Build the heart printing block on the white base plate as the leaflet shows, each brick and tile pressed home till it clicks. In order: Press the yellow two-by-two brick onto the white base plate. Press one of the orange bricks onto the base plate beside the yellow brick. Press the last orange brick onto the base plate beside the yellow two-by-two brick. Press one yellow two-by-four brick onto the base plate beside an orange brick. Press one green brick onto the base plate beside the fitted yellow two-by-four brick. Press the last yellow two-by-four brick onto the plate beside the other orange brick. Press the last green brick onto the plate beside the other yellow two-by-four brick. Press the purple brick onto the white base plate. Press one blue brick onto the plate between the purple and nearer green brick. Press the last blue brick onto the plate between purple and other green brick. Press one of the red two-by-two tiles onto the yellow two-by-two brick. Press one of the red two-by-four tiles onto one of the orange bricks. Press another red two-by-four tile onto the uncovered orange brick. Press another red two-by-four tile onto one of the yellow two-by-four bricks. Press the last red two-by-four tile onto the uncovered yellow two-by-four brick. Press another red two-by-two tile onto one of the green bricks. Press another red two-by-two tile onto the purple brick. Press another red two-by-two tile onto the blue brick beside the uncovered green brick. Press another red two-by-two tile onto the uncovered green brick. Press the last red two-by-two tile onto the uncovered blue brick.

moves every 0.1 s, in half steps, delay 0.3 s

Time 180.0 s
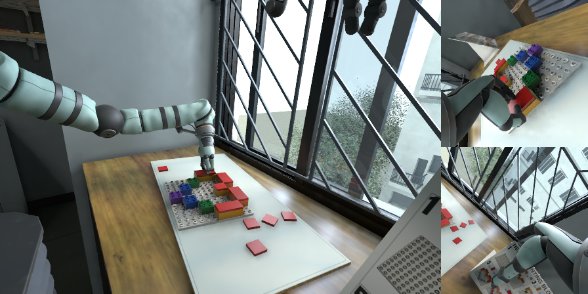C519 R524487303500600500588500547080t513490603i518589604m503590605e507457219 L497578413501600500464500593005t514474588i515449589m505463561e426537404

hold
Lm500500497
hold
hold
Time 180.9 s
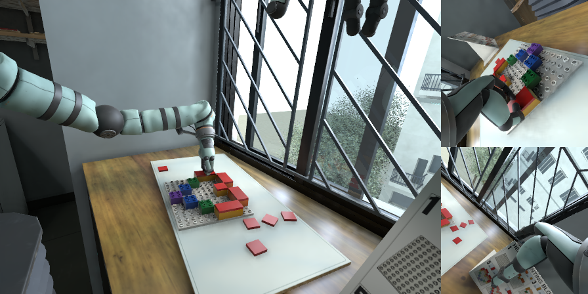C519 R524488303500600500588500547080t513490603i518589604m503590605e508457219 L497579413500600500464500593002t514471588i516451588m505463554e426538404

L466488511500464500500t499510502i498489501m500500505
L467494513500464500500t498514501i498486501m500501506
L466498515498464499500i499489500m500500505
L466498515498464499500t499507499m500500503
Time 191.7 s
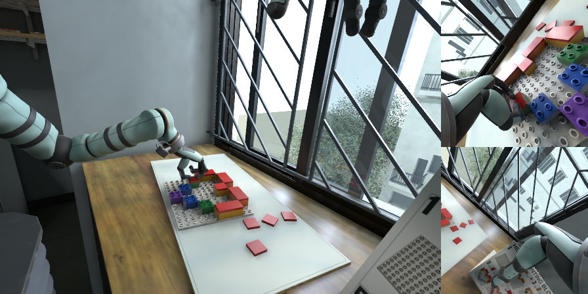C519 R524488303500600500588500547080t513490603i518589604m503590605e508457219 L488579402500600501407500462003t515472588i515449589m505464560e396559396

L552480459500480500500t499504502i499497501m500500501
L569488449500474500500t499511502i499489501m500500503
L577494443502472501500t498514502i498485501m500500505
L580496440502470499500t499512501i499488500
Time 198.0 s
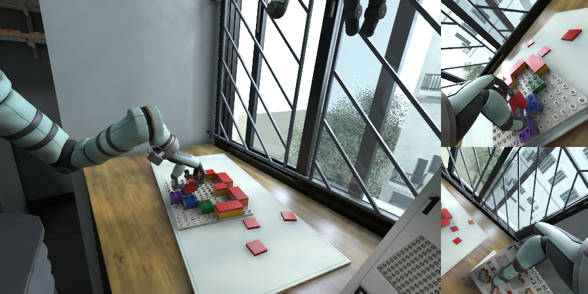C519 R524488304500600500588500547080t513490603i518589604m503590605e507457219 L484574380501600501410501456016t514481591i514441592m505463554e398560395

L494514500499502502500
L498504499
hold
hold
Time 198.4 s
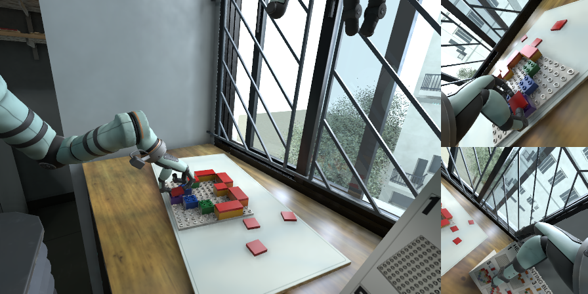C519 R524488304500600500588500547080t513490603i518589604m503590605e508457219 L479578382500600500408500461016t514481590i514441592m505463554e391559396

hold
L499500498500504500500
L497498497500506500500
L495498496500504500500
L493500496t500498500i501506498m500499499
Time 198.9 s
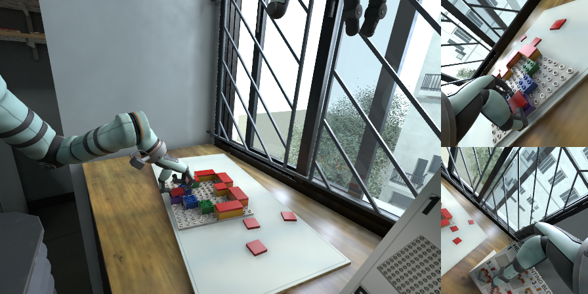C519 R524488303500600500588500547080t513490603i518589604m503590605e508457219 L479578382499600500408500462016t514480590i514441592m505463554e391559397

L495504496
L498506499i500504499
L498502499t500499500i500501500m500500501
L498498499t500501500i500499500m500501501
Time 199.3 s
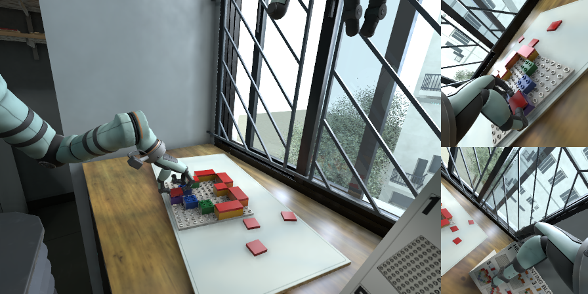C519 R524488304500600500588500547080t513490603i518589604m503590605e507457219 L478578381499600500407500464016t514481590i514441592m505463553e390559397

L500496500i500498500
L502494501t500503500i500498500
L501486498t500503500i500497500
L499480498t499500500i500503500m500500508
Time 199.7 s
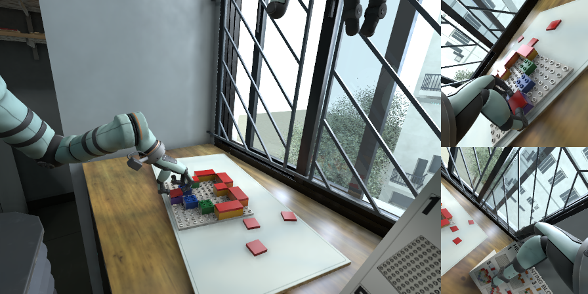C519 R524488303500600500588500547080t513490603i518589604m503590605e508457219 L478579381499600500407499464017t514481590i514440592m505463554e390559397

L497484497t499500500i500505500
L495490496i500505500
Li501505500
Lt500498500i500501499
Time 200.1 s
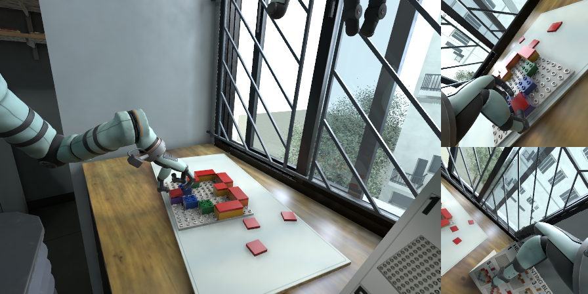C519 R524488304500600500588500547080t513490603i518589604m503590605e507457219 L479576381499600500407500464019t514483590i514440592m505464558e391558397

L498498499t501495499i501503498m500500499
L498500499t501496500i500502500m500500501
Lt501496501i500502501m500500501
Lt501496501
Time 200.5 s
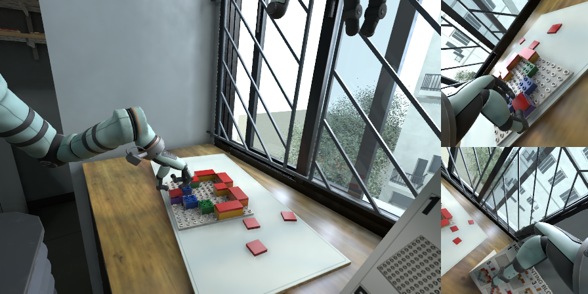C519 R524488304500600500588500547080t513490603i518589604m503590605e507457219 L478576381499600500407500464016t513482590i515444591m505463562e391558397

L498500499t500496500
L498502499t500500499i500502499
L499506498t500498498i501504498m500500498
L499512498t500501500i500501500m499500500
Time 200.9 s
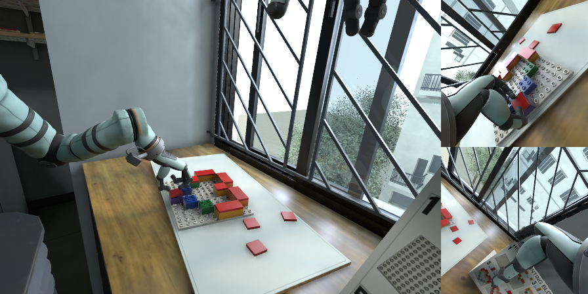C519 R524488304500600500588500547080t513490603i518589604m503590605e507457219 L478576381499600500407500464010t515478591i515446592m505464563e391558397

L498516499t500498500i500501500m500500499
L498520499t500497500i500502500m500500497
L498518499
Lm500500497
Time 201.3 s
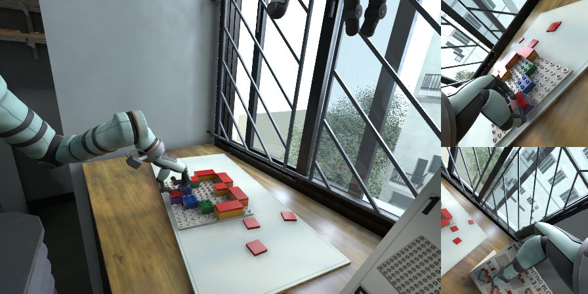C519 R524488304500600500588500547080t513490603i518589604m503590605e507457219 L478578381500600500407500464007t515475590i515449590m505464562e390559397

Lm500500497
hold
hold
Li500500502m500500498
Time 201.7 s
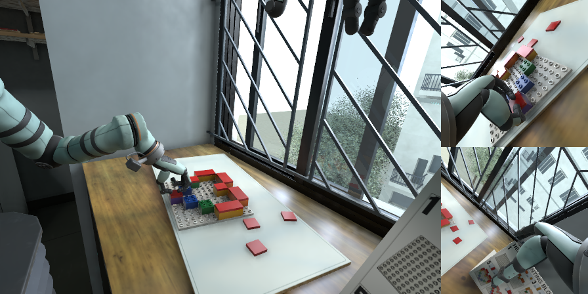C519 R524487303500600500588500547080t513490603i518589604m503590605e508457219 L478579381500600500407501464004t514473588i516450589m505464559e390559396

L496512501i500499502m500499498
L496500501t501501501m500499499
L501488498t500501502m500500501
L514480487i499498502m500500502
L528476475t500501501m500500502
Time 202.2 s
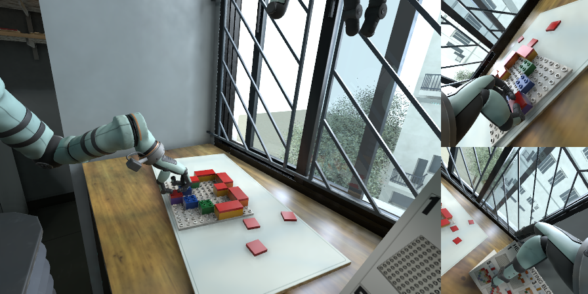C519 R524488303500600500588500547080t513490603i518589604m503590605e508457219 L478579381500600500407500464003t514472588i516450589m505463555e390559396

L546482457501498498500t500504501i499495501m500500503
L564490446501496498500t499509502i498490501m500501504
L574494440500496500500t498513500i498486500m500500505
L576496439500496500500t499511500e590498458
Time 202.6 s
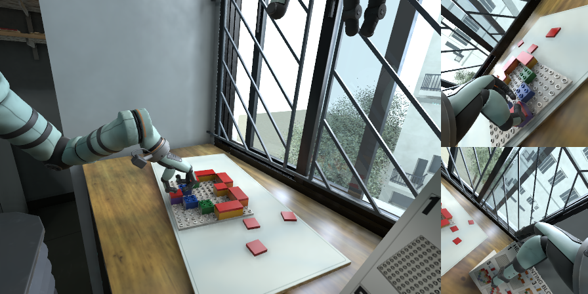C519 R524488304500600500588500547080t513490603i518589604m503590605e508457219 L483576377500600500407500464005t515474590i515448591m505463557e396560395

L575496437501496498500m500500502e585492458
L575496437501496498500e582488455
L575496437501496498500e579482452
L574496439
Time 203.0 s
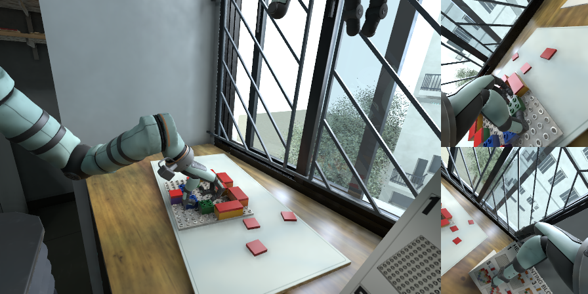C519 R524488303500600500588500547080t513490603i518589604m503590605e507457219 L500575364499600500408499461025t513486591i513434591m505463562e415561387

L569498443499498498500e567470463
L561502449499496498500e563460479
L547510462e548466485
L533518474499498498500e529480486
